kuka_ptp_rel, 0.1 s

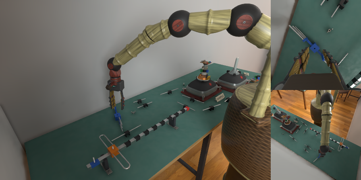R joints -51 61 21 45 4 53 86, 518 623 861, -3 4 -100, -61 -79 -1, 54. Torso joints 324. Base. Camera -366 716 1432, 86 -21 -47, -26 -96 -5

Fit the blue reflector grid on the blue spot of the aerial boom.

PTP_REL {A1 -0.42, A2 0.57, A3 -0.44, A4 -0.54, A5 -1.24, A6 0.69, A7 -2.71}
